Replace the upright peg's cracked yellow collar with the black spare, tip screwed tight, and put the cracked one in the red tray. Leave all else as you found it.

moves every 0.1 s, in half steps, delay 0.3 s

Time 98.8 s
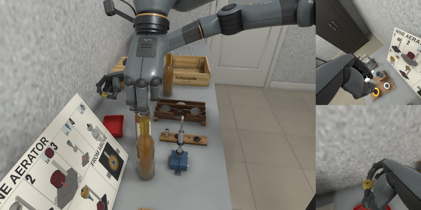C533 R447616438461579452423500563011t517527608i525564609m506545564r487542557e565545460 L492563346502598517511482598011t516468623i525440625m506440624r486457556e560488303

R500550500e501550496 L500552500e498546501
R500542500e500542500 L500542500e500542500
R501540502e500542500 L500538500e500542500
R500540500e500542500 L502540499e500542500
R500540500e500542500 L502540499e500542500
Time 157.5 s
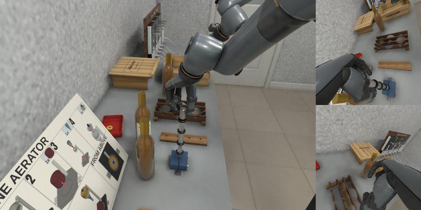C533 R541590468478597487454501589023t517519608i526574609m506544575r487540566e634501486 L520597391511598486559482422033t517478623i526428625m506429624r487459566e557494309

L501498502500396500500e500504547
L500498500500394500500
L499500498500392500500e502510559
L501500496500394500500
L503500497500394500500
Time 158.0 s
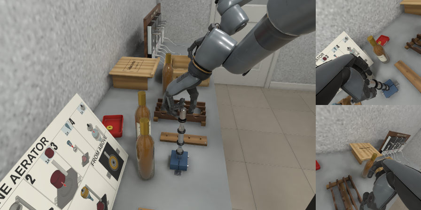C533 R540589468478597487454501589023t517519608i526574609m506544575r487540566e634501486 L519597391518598499598482493033t517478623i526428625m506429624r487459566e555499312

L504502499500396500500e505526554
L504500499499404498500
L504500501499418498500
L504500501500438500500
L501500497500460500500
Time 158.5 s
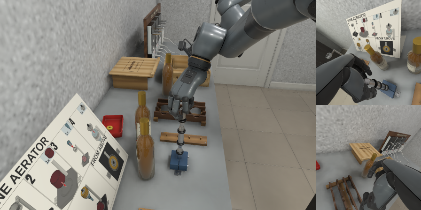C533 R540589468478597487454501589023t517519608i526574609m506544575r487540566e634501486 L519597391509598515558483580033t517478623i526428625m506429624r487459566e555504327

L499500498500482500500e503502509
hold
hold
L500498500500502500500t500499500i500502500m500501500
L500498500500504500500t500496500i500505500m500504500
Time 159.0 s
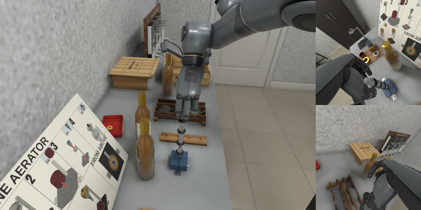C533 R540589468478597487454501589023t517519608i526574609m506544575r487540566e634501486 L519597391502598517512483598033t517478623i526428625m506429624r487459566e556509333

L500500500500506500500i500505500
L500500500500506500500t500496500i500505500m500504500
L500500500500504500500t500497500i500505500m500504500
L500500500500504500500t500497500i499505500m500504500
L502500499500508500500t500497500i499505500m500504500
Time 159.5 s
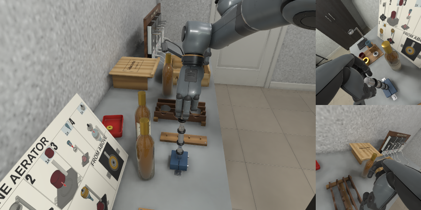C533 R540589468478597487454501589023t517519608i526574609m506544575r487540566e634501486 L519597391502599517514483597027t517475623i525432625m506432624r487459566e556508333

L500500500500514500500t500497500i499506500m500499500
L500500500500526500500t500496500i500500499
L500500500500540500500i500500499
L499500503500560500500t499496500e498480477
L499500503500578500500t499496500
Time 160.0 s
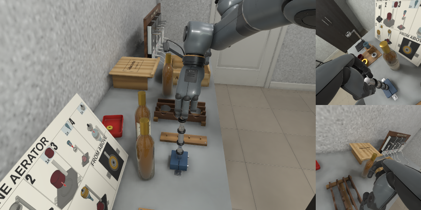C533 R540589468478597487454501589023t517519608i526574609m506544575r487540566e634501486 L519597391503599517522483596017t517471623i525438625m506436625r487459566e556508332

L498498501500592500500t500496500e497472456
L498500501500602500500t500501500
L500500500500606500500t501492497i500504499m500504499r500500499e496478444
L499500498500606500500t501483494i499508498m500509497r500500497
L499500498500602500500t502477491i499511497m500511496e498490443
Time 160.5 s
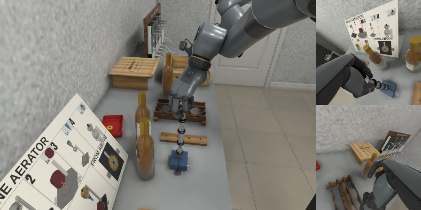C533 R540589468478597487454501589023t517519608i526574609m506544575r487540566e634501486 L519597391514599510581483557014t517466624i525438624m506434624r487459566e555501321

L497500497500596500500i499508497r500500497
L495500498500588500500t500478491m500511496r500500497e502496459
L494500496501582497500
L492500496501578497500r500500497
L491500499500576500500e502494493
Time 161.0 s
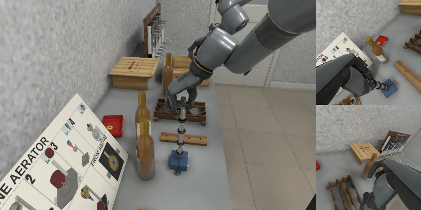C533 R541589468477597487454501589023t517519608i526574609m506544575r487540566e634501486 L521597391516599495595483473006t519463623i524445623m506436624r487459563e555499310

L491500499500574500500i500504499r500499497
L491500499500572500500
L489500500502570499500
L489500500501572497500r500499499
L490502502499576498500
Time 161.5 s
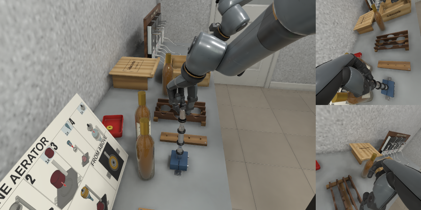C533 R541589468477597487454501589023t517519608i526574609m506544575r487540566e634501486 L521597391509598485550482415006t519463623i524445622m506437624r487459559e555498305

L490502502499578498500
L491502503499584498500t498479491r500499499e491562522
L491502503499590498500e494552541
L491502505499596498500e497544556
L491502505499602498500e499536568
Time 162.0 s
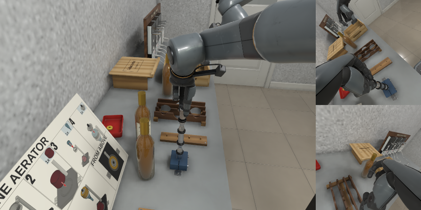C533 R541589467477597487454501589023t517519608i526574609m506544575r487540566e634501486 L521597390497598483483482403006t520463623i524445623m506437624r486458557e552514301

L494502507499606498500e505528577
R498504505 L495502508499608498500t496479491e509520584
L497502510499608498500e513514582
L500502511498608501500e515506571
L502502510498608501500e515498558
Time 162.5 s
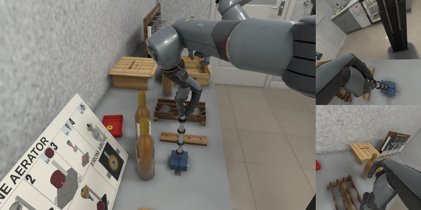C533 R541589467477597488454501589023t517519608i526574609m506544575r487540566e634501486 L520597389484598492412482457006t520463623i524444623m506437624r486457556e551525315

L503500509497608499500e513494542
L505502509497602499500e508496527
L505500509499592498500e504490511
L507500508500574500500
L508502505500554500500
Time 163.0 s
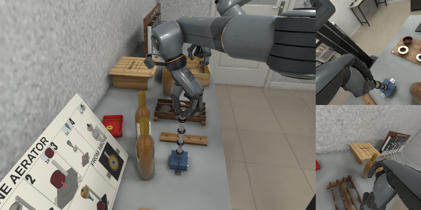C533 R540589468478597487454501589023t517519608i526574609m506544575r487540566e634501486 L518597389485598509418482554006t519462623i524444623m506436624r486457556e554525331

L510500505500532500500
hold
hold
R502498499 L504498501500500500500t497481492m500513495
hold
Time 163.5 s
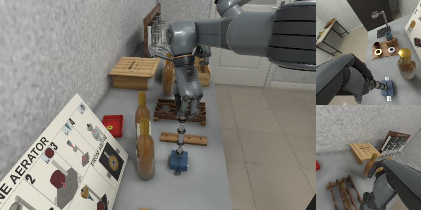C533 R540590468478597487454501589023t517519608i526574609m506544575r487540566e634501486 L518597390493598516464483592006t518462622i524444623m506435624r486457556e554523331

L504498501
hold
hold
L502498499500500500500
hold
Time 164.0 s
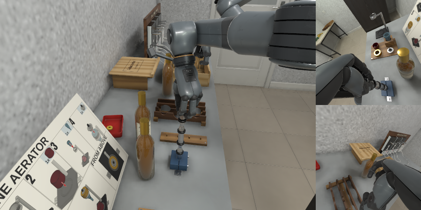C533 R540590468478597487454501589023t517519608i526574609m506544575r487540566e633501486 L518597390493599516466483592006t517463623i524446623m506435624r486457556e554523331

Lt500480492i500501499m500513494
hold
L502500499500500500500
hold
hold
